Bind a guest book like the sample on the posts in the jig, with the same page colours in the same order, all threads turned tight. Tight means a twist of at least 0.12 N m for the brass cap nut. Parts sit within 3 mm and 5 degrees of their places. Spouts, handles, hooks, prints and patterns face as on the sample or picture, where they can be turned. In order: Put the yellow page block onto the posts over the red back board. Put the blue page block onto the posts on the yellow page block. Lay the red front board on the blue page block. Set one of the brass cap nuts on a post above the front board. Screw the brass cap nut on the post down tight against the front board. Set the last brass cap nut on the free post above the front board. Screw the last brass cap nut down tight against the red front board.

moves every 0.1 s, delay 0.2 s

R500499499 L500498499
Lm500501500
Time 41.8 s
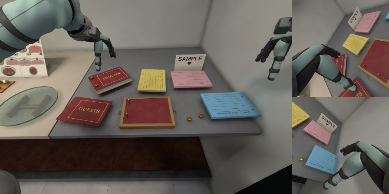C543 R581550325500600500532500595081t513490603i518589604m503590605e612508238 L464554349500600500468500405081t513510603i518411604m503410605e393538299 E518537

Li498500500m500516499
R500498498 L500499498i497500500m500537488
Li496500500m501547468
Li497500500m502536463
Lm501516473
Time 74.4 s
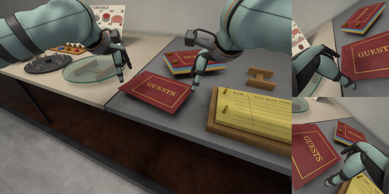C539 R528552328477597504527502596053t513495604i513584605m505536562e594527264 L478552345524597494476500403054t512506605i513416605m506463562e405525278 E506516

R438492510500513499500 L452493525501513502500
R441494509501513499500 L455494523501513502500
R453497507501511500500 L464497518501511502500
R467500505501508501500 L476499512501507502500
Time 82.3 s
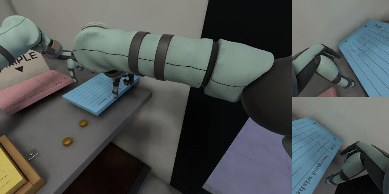C539 R479565335483598511552500585048t513498605i513581605m505536562e540526274 L437565360518598489449499414048t513502604i513419605m506464563e398538277 E506516

R496504501 L506504495
R494500502 L508499493
R493499503 L509498493
L507498495
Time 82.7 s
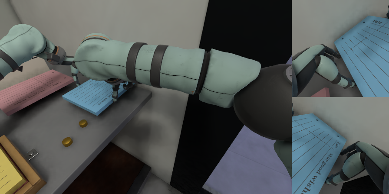C539 R477568336483598511553500585048t512498604i513581605m505536562e539528274 L438568359518598489450499414048t513502604i513419605m506464563e397540276 E506516

R498499500t505500500
Lt506501500i503500500
Rt508500501i504499501 Lt507501501i504500501
Rt509501501i505499501 Lt509501501i505500501
Rt510501501e494497498
Rt511501500i506499500e494494497 Lt511501500i506501500
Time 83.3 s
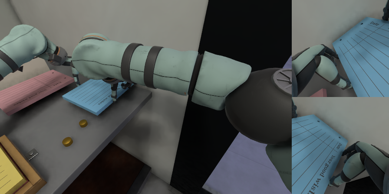C539 R476568337483598511553499585049t507497604i510581605m505536562e536529273 L439568359518598489450499413048t508502604i510419605m506464563e396540275 E506516

R499498499t507501501i504500501e493493497 Lt506500500i503501500m500500499
R499496499t505501501i502500501m500500499e494495497 L505496498t505500500
R498491498500500501500t505502501i502498501e495497497 L504491497t504500501i502500501
R496477494e492494496 L502477493m500500499
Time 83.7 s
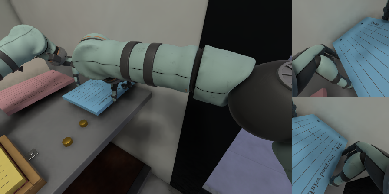C539 R476568337483598511553499585049t508498604i511581605m505536562e536526272 L439568359518598489450499413048t509502604i511419605m506464563e396540275 E506516

R494466490 L499465488
R492465485 L497463484t505499500i503501500
R491473484 L496471484e497488494
R494484491 L499484489
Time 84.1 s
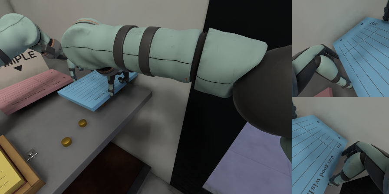C539 R475560335483598511553500585048t507498604i510581605m505536561e534521269 L438560356518598489450499413048t507501605i510419605m506464561e396536274 E506516

L502494495
R499498499 Li503502501
hold
B499500501
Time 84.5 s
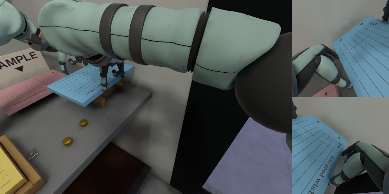C539 R473553332483598511553500585048t507498604i510581605m505536561e533518268 L436554353518598489450499413047t507501604i510419605m506464561e394533272 E506516

B494503509
B485507522
B475511536
L500494493501501499500 B466514548
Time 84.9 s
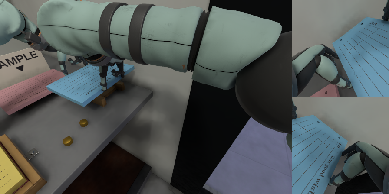C540 R472553331482598511553500585048t507498604i510581605m505536561e529517266 L436554353517598489450499413047t507501604i509419605m506464561e390532268 E506516

L501494494i503501501 B458517559
B453519566
B451519571
Li504502501 B450519572
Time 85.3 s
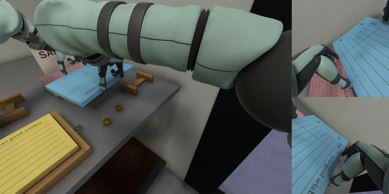C539 R472553331483598511553500585048t507498604i510581605m505536561e532517267 L436553352518598489450499413047t507501604i509419605m506464561e393532270 E506516

Lt506499501 B451519570
B455518564
B461516556
Li503502500 B468513545
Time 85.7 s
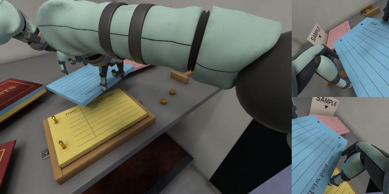C539 R473553332483598511553500585048t507498604i510581605m505536561e533517268 L436553353518598489450500413047t507501604i510419605m506464561e394532272 E506516

B477510533
B488506519
hold
L506499500
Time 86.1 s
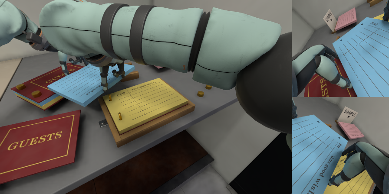C539 R473553332483598511553499585048t507498604i510581605m505536561e533518269 L437553354518598490450500413047t507501604i510419605m506464561e395533273 E506516

Lt506500500i503501501
R498496496
hold
Lt505499501i503502501
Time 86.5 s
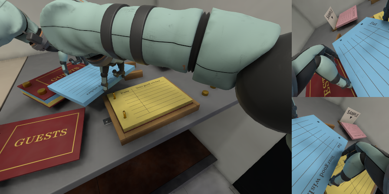C539 R473554332483598511553500585048t507498604i510581605m505536561e532517267 L436554353517598489450499413047t507501604i509419604m506464561e393532271 E506516

hold
Lt505500501i503501501
hold
Li503502501
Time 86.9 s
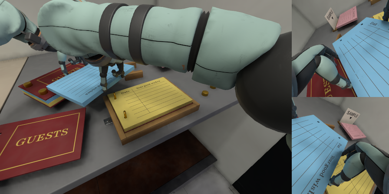C539 R472553332483598511553500585048t507498604i510581605m505536561e533517268 L436554353518598489450499413047t507501604i509419605m506464561e394532272 E506516

R504496499500497500500 L507495494500498500500t506499500
R514495501500492500500 L513494490500493500500
R528494505500485501500 L523494485500486500500
R541496510500477501500 L533496478500477500500
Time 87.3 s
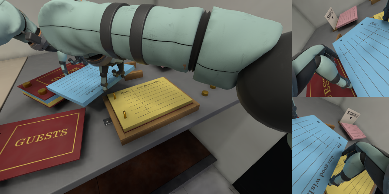C539 R473553332483598511552500586048t507498604i510581605m505536561e534517268 L437553353518598489451499413048t507501604i509419605m506464561e393532271 E506516

R549499513500471501500 L542498472500472500500
R550501515500468500500 L547500469500470499500
R547502515500469500500 L549501469500470499500
R543503514500469501500 L550503470500471499500i503501500
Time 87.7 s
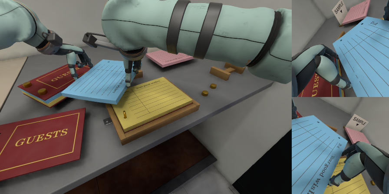C539 R489553336480598505523500597048t507498604i510581605m505536561e558520273 L448553345519598495481499402048t507502604i509419605m506464561e390528267 E506516

R539503514500470501500 L551503472500471499500t506500501
R535504513500471500500 L551503474500472500500
R532505511500472500500 L551503475501473500500
R529506509500473501500 L552505476501473500500t506498501i503501501
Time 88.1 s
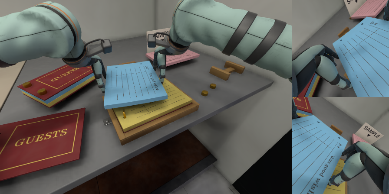C539 R509555343481598495478500597048t507498604i510581605m505536561e576531273 L468556333520598504526499404048t507502604i510420605m506464561e399520272 E506516

R524506507500476501500 L547505479501476500500t506499501
R517507504500481501500 L536505485501483500500
R508505500501488500500 L523504491500489500500
R501501498501494500500 L510501496
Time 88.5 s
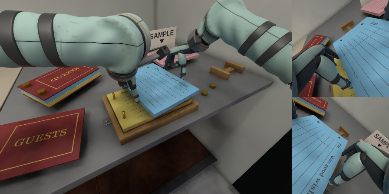C539 R522559348484598488442500582048t507499604i510581605m505536561e577539274 L488559323517598512561500421048t507502604i510420605m506464561e423509277 E506516

R498498497500498500500
hold
hold
R497499497 L502498499500499500500
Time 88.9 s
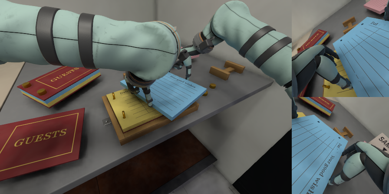C539 R525561350485598487434500575048t508499604i510581605m505536561e576540275 L494561321515598514569500427048t507502604i510420605m506464561e432507278 E506516

R497501497499499500500 L502499499
R497503497 L501502500
R497505497 L500505500
R498506497500499501500 L500506499
